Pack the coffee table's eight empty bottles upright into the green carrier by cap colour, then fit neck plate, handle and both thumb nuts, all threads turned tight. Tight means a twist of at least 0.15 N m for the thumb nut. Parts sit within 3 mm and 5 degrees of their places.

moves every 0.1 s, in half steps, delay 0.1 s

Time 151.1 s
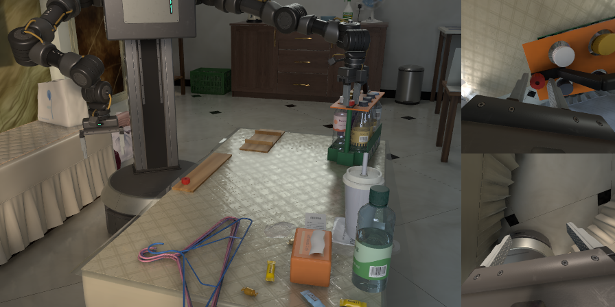C520 R390625592500600500404500471110e335535604 L603591623500600500579500562039e554520674

L500500500501394499500
L500500500500390500500e486536501
L500500500500392500500e486534501
L499500501500390500500
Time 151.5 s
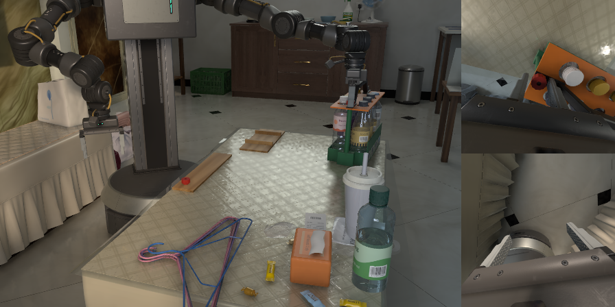C520 R390625592500600500404500471110e335535604 L603591623500600500517500598039e552526674

L499498499500390500500
L500498500500390500500
L500500500501390499500
L499502501501392499500
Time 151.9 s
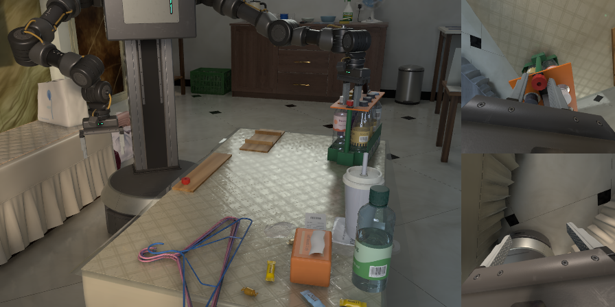C520 R390625592500600500404500471110e335535604 L603591623500600500440500580039e548533674

L500500500500392500500
L500500500500392500500
L500498500501392499500
L499500499501392499500
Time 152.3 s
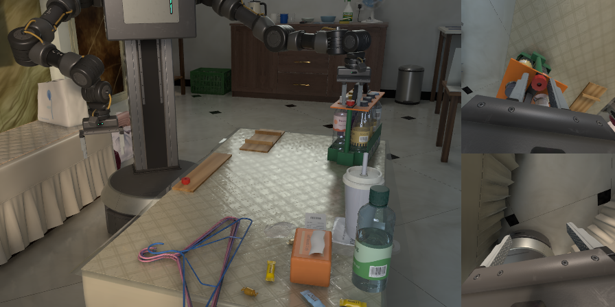C520 R390625592500600500404500471110e335535604 L603591623500600500401500512039e544537673

L500500500500392500500
L500500500500392500500
L500498500500392500500
L500498500501392499500
